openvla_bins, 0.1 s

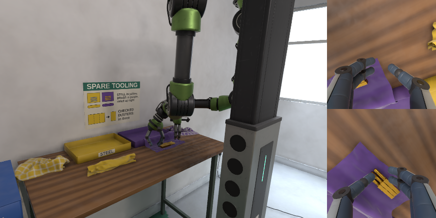R 85 182 1295, -4 99 12, 10 13 -99, 27, tips 0 -22 145, 12 22 146, -12 22 146. L -51 206 1158, -4 98 21, -98 1 -21, 27, tips 0 22 146, 12 -21 147, -12 -22 147. Base. Camera 1344, 4 -98 -21

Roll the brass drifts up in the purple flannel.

130 128 129 126 135 130 54 128 128 128 128 128 128 128 128 128 129 128 129 128 124 127 54 128 128 128 128 128 128 128 128 128 128 128 128
